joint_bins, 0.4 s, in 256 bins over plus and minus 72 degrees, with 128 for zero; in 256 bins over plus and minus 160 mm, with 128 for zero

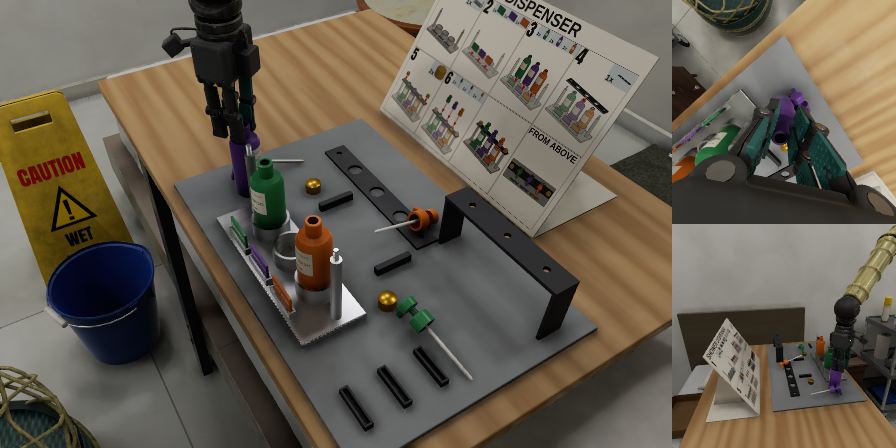R joints 145 -3 35 101 -22 -50 85, 676 96 137, 0 0 -100, 64 77 0, 21. Torso joints 515. Camera 592 -685 653, 22 69 -69, 95 -30 0

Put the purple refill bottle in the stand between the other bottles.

130 129 129 127 129 124 127 0 128
